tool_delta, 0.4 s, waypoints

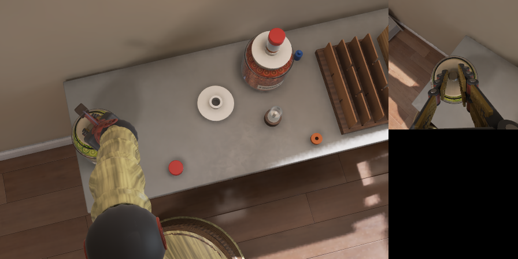R -274 1270 319, -40 86 31, 61 0 79, 23. Camera 1486, 0 97 24, 100 0 0

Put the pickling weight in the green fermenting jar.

R482502533500500500478
